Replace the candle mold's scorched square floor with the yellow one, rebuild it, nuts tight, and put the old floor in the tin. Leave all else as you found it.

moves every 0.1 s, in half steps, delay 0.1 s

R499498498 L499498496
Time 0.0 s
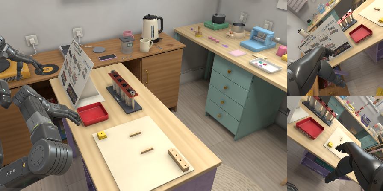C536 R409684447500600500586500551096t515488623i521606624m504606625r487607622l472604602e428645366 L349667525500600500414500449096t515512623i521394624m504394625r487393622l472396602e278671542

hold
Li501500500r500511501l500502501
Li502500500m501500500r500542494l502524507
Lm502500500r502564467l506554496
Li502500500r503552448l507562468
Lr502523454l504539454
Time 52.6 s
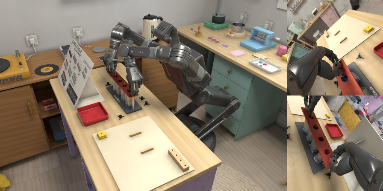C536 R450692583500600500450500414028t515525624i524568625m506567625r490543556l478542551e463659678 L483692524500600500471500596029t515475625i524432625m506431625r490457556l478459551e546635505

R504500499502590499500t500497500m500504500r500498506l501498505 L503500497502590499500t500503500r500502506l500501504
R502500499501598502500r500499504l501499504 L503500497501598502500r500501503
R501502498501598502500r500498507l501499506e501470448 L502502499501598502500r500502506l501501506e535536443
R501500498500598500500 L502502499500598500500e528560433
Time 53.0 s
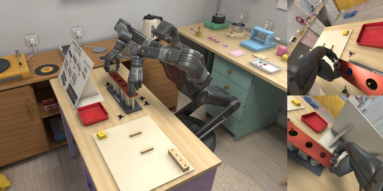C536 R451692583500600500412500453035t515521624i524572625m506572625r490541560l478540555e464651671 L483692523500600500526500597036t515479624i524428625m506428625r490459561l478460554e554637497

R501500498500598500500r500499505l500499504 L502502499500596500500r500501505l501501504
R502500499502600499500l500500502e518462433 L503502497501598502500r500500502
R502500499502600499500l500500501 L504500499501598502500
R504500499502598499500e517478438 L504500499500598500500
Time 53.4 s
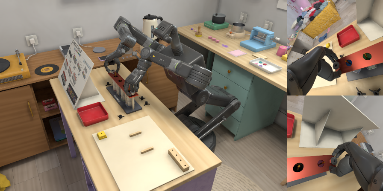C536 R451692583501600500405501530036t515521624i524572625m506572625r490540566l478539559e467641649 L483692523500600500587500549036t515479624i524428625m506428625r490460566l479461559e567654479

R502502499502594499500e525472444 L502502499500596500500
R502500499501584502500e528472457 L502502499502584499500
R502498499501568502500t500503500i500498500m500498500 L504500499502568501500t500497500i500502500m500502500
R502500499500544500500t500509500i500492500m500492500 L504502499500544500500t500491500i500508500m500508500
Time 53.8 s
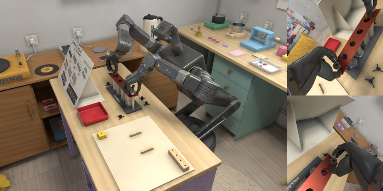C536 R451692583500600500442500581036t515521624i524572625m506572625r490540566l479539559e473636636 L483692524500600500599500487036t515479624i524428625m506428625r490460566l479461559e572664474

R501502498500522500500t500512500i500489500m500489500 L502502499500522500500t500488500i500511500m500511500
R502500499t500503499i499499500m500499500 L502502501500510500500t500497499i500501500m500501500
R504500499500502500500t501508498i499498499m500498499r500500498l500500499 Lt501492498i499501499m500501499r500500498l500500499
Rt502516495i498495498m500495497r500500497l501500497 Lt502485495i499503498m500503497r500500497l501500497
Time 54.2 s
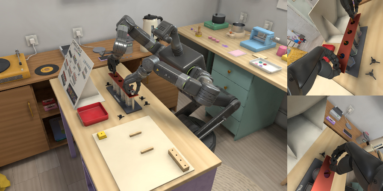C536 R451692583500600500455500589025t515527625i524566625m506567625r490540566l479539559e472637635 L483692524500600500596500471025t515474625i524434625m506434625r490460566l479461559e571666473

Rt502519494i499491498m500492497 Lt502483495i499506498m500506497
Rr500500497 Lt501482494i499507498m499507497r500500497l501499497
R502500499500486500500t501518494i499490497m500491497r500500497l501500498 L501498498500484500500t501483495r500500497l501499498
R502500499500460500500i498490497l500500498e495496543 L501498498500460500500t501482495i499508498m499508498l500499498
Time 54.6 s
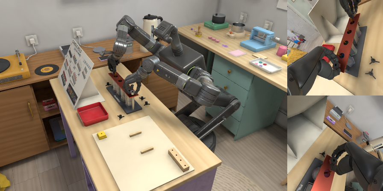C536 R451692583500600500455500589021t516529624i524566625m506566625r490540563l479539557e472637635 L483692523500600500596500471022t515471624i524435625m506434624r490460563l479461556e571666473

R500500500500432500500r500500497l500500498 L502500499498432501500m500508498r500500497l500500498
R502500499500412500500r500500497l500500498 L502500499498412501500l500500498
R502500499500400500500e482514598 L499500498500398500500
R502500499498396501500m499493497r499501497l500501498 L499500498500394500500r500499498l500499498e434424557
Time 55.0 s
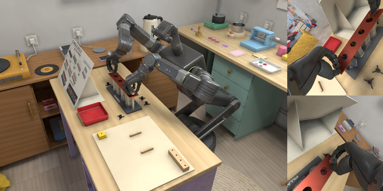C536 R451692583501600500416500555021t516529624i524566625m506565625r491540559l479540554e471637647 L483692524501600500597499523021t515471624i524435625m506434625r490460559l479460553e568657478

R501500498498398501500 L501500498500396500500
R501500498500396500500e463570611 L501500498498396501500
R501500498500396500500r500501499l500501499 L501500498498394501500t502482494r500499498l500499499
R501500498500396500500 L503500495500394500500e418450582
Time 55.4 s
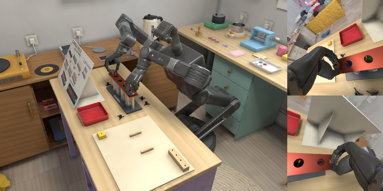C536 R451692583501600500401501483021t516529624i524566625m505565624r490541557l478541552e465647665 L483692524500600500556500583021t514471624i524436625m506434625r490459557l478459552e555645489

R501500498500396500500 L503500495500396500500
R503500497500396500500t500518495r500502499l500501499 L503500497499396498500r499498499e428462587
R501498498498404501500 L503500497499402498500e439464589
R501498498498420501500 L505498497500418500500e455466582
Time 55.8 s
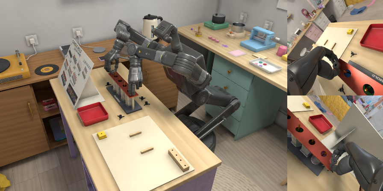C536 R451692584500600501439501421021t515529624i524565625m505565624r490542556l478542551e462660678 L483692524500600500485500599021t514471624i524436625m506434625r490457556l478458551e544638503

R503496497498444501500 L505496497500442500500
R503494497500472500500 L505496497500472500500
L505496497
hold
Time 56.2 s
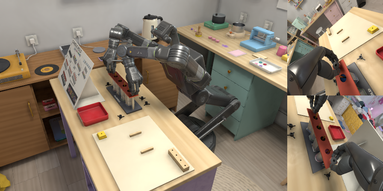C536 R450692583500600500468500405021t515529624i524565625m505565624r490543556l478542551e461663679 L483692524500600500452500588021t514471624i524436625m506435625r489457556l478458551e542636508

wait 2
R503498497 L506500498
R503502497t500514496i499493499m501495499 L506502498t503486496i499505499m500506498
R503502497500504500500t500505499i500498500m500498500 L505502497502506499500t501495499i500502500m500502500
R503502497500508500500t500499500i500501500m500501500 L503502497502510499500t499501500i500499500m500499500
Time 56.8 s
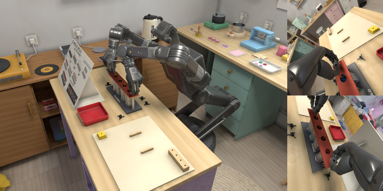C536 R450692583500600500468500405021t515529624i524565625m505565624r490543556l478542551e461663679 L483692524500600499452500588021t515472624i524436625m506435625r489457556l478458551e542636508

R503502497500510500500t500499500i500501499 L503502497500512500500t499501500m500498500e489494520
R502502499502514499500t500499500i500502500m500502500 L504502499500514500500t499501500i500498500m500497500
R502502499502534499500t501499500i500503500m500503500 L504502499500532500500t499501500i500497500m500497500
R504502499500554500500t501495500i500505500m500506500r500499501l500499501e513482509 L503502497502554499500t499504499i500495500m500495500r500501501l500501501
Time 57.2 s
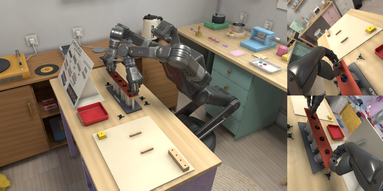C536 R451692583500600500461500408025t515526625i524567625m505566625r490543556l478542551e462663679 L483692524500600499459500591026t515475625i524435625m506433625r489457556l478458551e543635508

R505500497500576500500i500505500r500499502l501497503 L503502497502576499500t500505499i500495500
R503498497500590500500t500496500i500503500m501503500r500498506l501497504 L504500499500592500500t500504500r500502506l501502505
R501500498501596502500r500499504l501499505e513452463 L502500499501596502500t501501500r500501504l501501504e541510460
R502502499501598502500l500500504 L502502499501598502500i500499500r500502507l500500505e537534445
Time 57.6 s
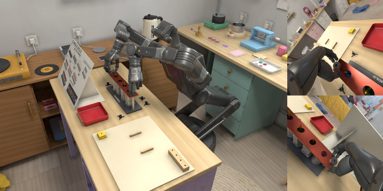C536 R451692583501600500416500445035t515522625i524572625m506572625r490541560l479539554e464651671 L483692523500600500518500598036t514479624i524429625m506428625r490459559l478460554e554637497

R502500499500598500500r500498503l500500502 L504502501500598500500l501501504e528560433
R501500498502600499500m500500501r500498503l500500502 L504502499500598500500r500501505l501501504e526572433
R501500498502600499500r500499503 L501500498500598500500r500500502
R502500499500600500500r500500502l500500502 L503500497500598500500r500500501
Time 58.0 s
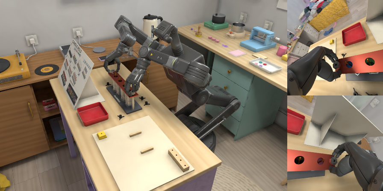C536 R450692583500600500401500513036t515521625i524572625m506572625r490539563l478539557e467641654 L483692524500600500577500563036t515479624i524428625m506428625r490460565l479461559e564652481

R502500499500598500500e511484439 L504502499500598500500
R502500499502596499500r500501501e520480443 L502502499502596499500
R503500497502584501500r500501501l501500501e523478455 L502500499502584501500
R503500497501568502500t500503500i500498500m500496500 L504502499502568501500t500498500i500502500m500502500
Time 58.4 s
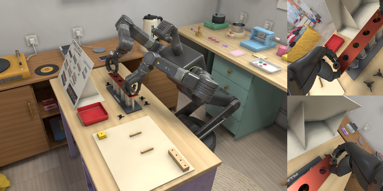C536 R451692583501600500427501568036t515521625i524572625m506572626r490539565l478539559e470638641 L483692523500600500600500507036t515479624i524428625m506428625r490460566l479461560e570661475

R502498499500544500500t500509500i500492500m500491500 L502500499501544502500t500493500i500507500m500508500
R502502501500522500500t500512500i500489500m500489500 L502502499500524500500t500489500i500511500m500511500
R502502499500508500500t500505500i500493501m500494500 Lt500492500i500507500m500507500
Rt500502499i499500500m500498499 Lt500497499i499499500m500500499
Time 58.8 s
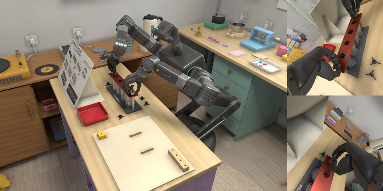C536 R451692584500600500455500590023t515527625i524565626m506565626r490540566l479539560e472637635 L483692524500600500596500472023t515474624i524435625m506435626r490460566l479461560e571667473

Rt501509497i499498498m500495497r500500499l500500499 Lt501490497i499501499m500503498r500499498l500499498
Rt501517495i499494497m500492496r500500497l500500497 Lt502483494i498505497m499507496r500500497l501500497
Rt502521493i499490497m499489495 Li499507498l501500497
R502500499500484500500t502520494r500500497 L502500499500486500500t501482495i499509498m500509497r500500497l501499497
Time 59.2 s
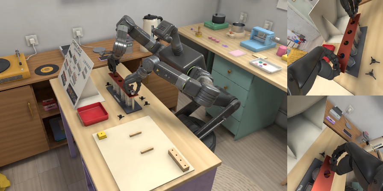C536 R451692583500600500456500590022t515528624i524565625m507565626r490540564l479539558e472637634 L483692524500600500596500472022t515472623i523435624m506435625r490460564l479461557e571667473

R502500499500460500500r500500497l501501498e495496545 L502500499500460500500m500509497r500500497l501499497
R502498499498432501500t501519494l501501498 L502500499500432500500i499508498e479448524
R502498499498412501500r500500497l501501498 L504500499498412501500r500499497l500500498
R502500499500400500500r500500497l500500498 L502500499498400501500
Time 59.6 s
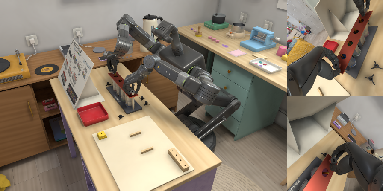C536 R451692583501600500428501569021t516529624i524565625m505564625r491540561l479540555e471637643 L483692524500600500600500505021t515471624i524436625m506435625r490460561l479460554e570659476

R501500498501398502500e482522604 L501502498500396500500r500499497l500500498e434426555
R501500498500396500500t500519494r499501498l500500498e475542610 L501500498500396500500
R503500497500396500500e466566613 L503500497500396500500
R501500498500396500500 L501502498500396500500r500499498l500499499
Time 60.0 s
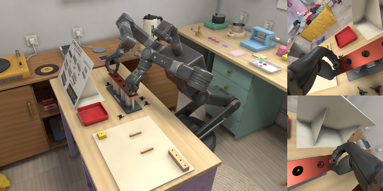C536 R451692583500600500401500511021t516529624i524565625m505564625r490540558l479540553e469640656 L483692524500600500577500564021t515471624i524436625m506435625r490459558l479460552e562650483

R502500499500396500500r500501499l500501498 L501500498500394500500
R504500499500396500500 L503502497500394500500e418466580
R504500499500398500500 L504502499500398500500e432462586
R502498499498404501500r500501499 L504500499500404500500e442462588
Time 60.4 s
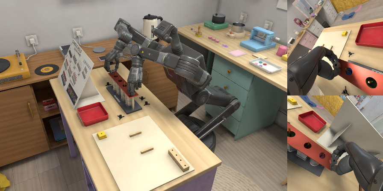C536 R451692583500600501419501441021t515529624i524564625m505564625r490541557l478541551e464654673 L483692524500600500512500599021t515472624i524436625m506435625r490458556l478459551e549642496

R502498499498418501500 L503498497498418501500e454466583
R503496497498442501500 L503496497498444501500
R503496497500472500500 L504498499500474500500
L503500497
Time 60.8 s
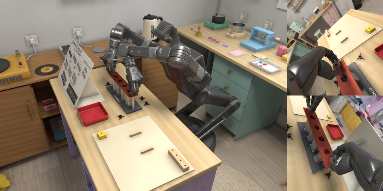C536 R450691583500600500467500405021t515529624i524564625m505564625r490542556l478541551e461663679 L483691524500600499453501588021t515472624i524436625m506435625r490458556l478459551e542635508

hold
hold
hold
hold
R502490499 L505488497
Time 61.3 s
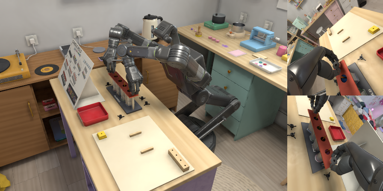C536 R451691583500600500468500405021t515529624i524564625m505564625r490542556l478541551e461663679 L483691523500600500453500588021t515472624i524436625m506435625r490458556l478459551e542636508

R502478499 L509476494501504502500
R497470505500506500500 L510478491501522502500e509486510
R489472511500512500500 L511488489500544500500e518488499
R477486523500518500500 L513496488500558500500e526494487
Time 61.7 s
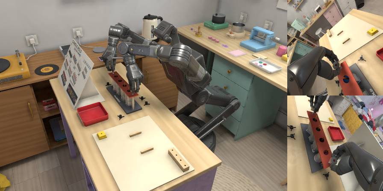C536 R450687584500600500466500406021t515529624i524564625m505564625r490542556l478541551e462661679 L484688522500600500462500593021t515472624i524436625m506435625r490458556l478459551e546634506

R466502530501524502500 L513498486500564500500e529500478
R460524535501530502500 L512500484500566500500e532504471
R458540538500534500500 L514500484500564500500e535508468
R460556537500532500500 L517504485500564500500e536514466
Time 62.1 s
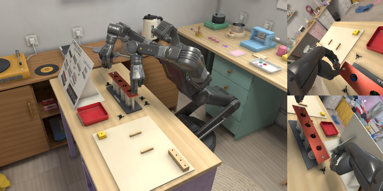C536 R443687590500600500451500413021t515529624i524564625m505564625r490542556l478541551e464662683 L486687520500600500502500600021t515471624i524436625m506435625r490458556l478459551e554635500

R462566535500530500500 L515510486500564500500e530530457
R465570532500528500500t502519494i498490497m501490497r499501500 L514516484501564502500e526546450
R467568531502528501500 L516530481500564500500e523562444
R474560526502524501500 L516560483500560500500e517574446
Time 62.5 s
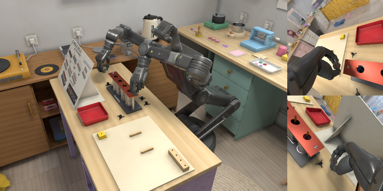C536 R434702599500600500431500427021t515529624i524564625m506565626r490543556l478541551e465670691 L488689517500600500552500586021t515471624i524436625m506435625r490458556l478459551e567646484

R478552520500520500500 L514592484500556500500e516574452
R485544514500514500500 L513604486500552500500e519566462
R490540509500508500500 L511598489501546502500e518556473
R495538505501504502500 L510580491501534502500e510540483
